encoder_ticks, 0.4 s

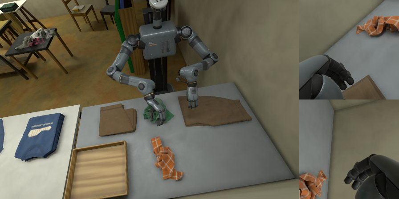R joints 57 50 -48 98 33 -54 0, 743 -140 245, 60 -31 -74, 60 78 17, 44, tips 17 16 123, 26 77 124, 6 77 124, -15 77 121. L joints 43 44 -41 114 34 -88 55, 604 116 152, 0 1 -100, -100 5 1, 44, tips 17 -16 124, 26 -77 125, 6 -77 125, -15 -77 121. Torso joints 614. Base. Camera 1096 -153 999, -57 -1 -82, 14 98 -10
2696,2615,1502,3160,2429,1438,2044,44,17,16,123,26,77,124,6,77,124,-15,77,121,2539,2546,1586,3343,2434,1048,2670,44,17,-16,124,26,-77,125,6,-77,125,-15,-77,121,614,0,0,2048

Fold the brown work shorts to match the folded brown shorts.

2646,2610,1585,3138,2625,1297,2203,44,17,16,123,26,77,124,6,77,125,-15,78,120,2540,2546,1585,3343,2434,1048,2670,44,17,-16,124,26,-77,125,6,-77,125,-15,-77,121,614,0,0,2048
